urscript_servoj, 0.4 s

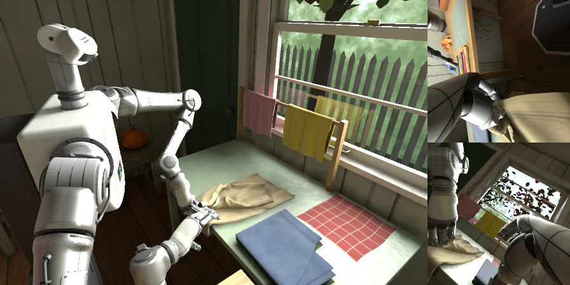R joints -12 58 -54 130 -87 -31 113, 354 -130 952, 64 39 -67, 57 35 74, 99, tips 9 -7 134, 25 108 136, 7 109 136, -12 109 132. L joints 72 41 -130 136 -15 -62 27, 389 60 872, 71 7 -70, 25 90 35, 0, tips 19 -52 131, 27 -64 136, 5 -60 135, -11 -56 132. Torso joints 797. Base. Camera 218 -732 1598, 25 85 -46, 96 -29 -2
servoj([-0.2103, 1.0199, -0.9347, 2.2774, -1.5154, -0.5494, 1.9680]) # right
rq_move(12) # right
set_thumb([0.009, -0.007, 0.134]) # right
set_index([0.025, 0.108, 0.136]) # right
set_middle([0.007, 0.109, 0.136]) # right
set_ring([-0.012, 0.109, 0.132]) # right
servoj([1.2531, 0.7139, -2.2746, 2.3776, -0.2603, -1.0845, 0.4715]) # left
rq_move(255) # left
set_thumb([0.019, -0.052, 0.131]) # left
set_index([0.027, -0.064, 0.136]) # left
set_middle([0.005, -0.060, 0.135]) # left
set_ring([-0.011, -0.056, 0.132]) # left
set_torso([0.797])
set_base([0.000, 0.000, 0.0000])

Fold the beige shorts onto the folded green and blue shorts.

servoj([-0.2102, 1.0208, -0.9346, 2.2772, -1.5174, -0.5490, 1.9711]) # right
set_thumb([0.010, -0.006, 0.134]) # right
set_middle([0.006, 0.108, 0.135]) # right
servoj([1.3868, 0.5518, -2.3105, 2.3567, 0.0228, -1.1068, 0.3530]) # left
set_thumb([0.022, -0.081, 0.113]) # left
set_index([0.021, -0.038, 0.124]) # left
set_middle([0.006, -0.050, 0.129]) # left
set_ring([-0.011, -0.057, 0.132]) # left
set_base([0.000, 0.000, -0.0005])
